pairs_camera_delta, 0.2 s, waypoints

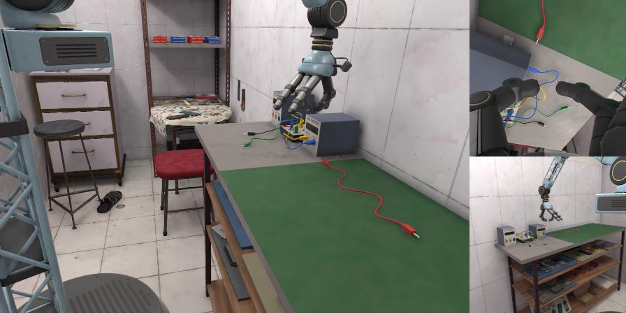R 241 -143 996, -7 95 30, -80 13 -58, 23, tips 0 -24 158, 30 124 157, 0 22 160, -30 125 157. Camera 1242, 2 -93 -37

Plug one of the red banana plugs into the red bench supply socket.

position x=+9 y=+39 z=-17 rotation rx=+11.3 ry=+6.2 rz=+11.1 grip=-1 thumb thumb_x=+0 thumb_y=+0 thumb_z=+0 index index_x=+0 index_y=+0 index_z=+0 middle middle_x=+0 middle_y=+1 middle_z=+0 ring ring_x=+0 ring_y=+0 ring_z=+0
